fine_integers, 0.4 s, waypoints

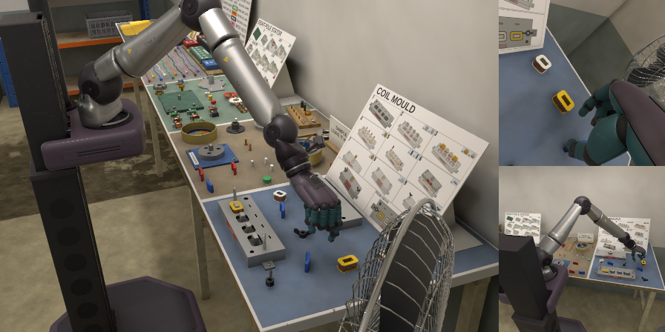R 457 -527 71, -7 -13 -99, 41 -91 9, 22, tips 15 21 124, 15 73 125, 7 44 74, -10 40 66, -21 39 59. Base. Camera 47 -1335 706, 26 85 -46, 95 -32 -4
45705,-52655,7080,29616,6346,-1468,2244,1504,2087,12395,1525,7270,12513,661,4392,7397,-973,4039,6593,-2141,3924,5909,0,0,0

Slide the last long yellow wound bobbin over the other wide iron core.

49649,-57742,6061,31157,1066,-3230,2282,1529,2023,12400,1518,7293,12522,659,4326,7331,-978,3991,6548,-2082,3938,5828,6,17,5
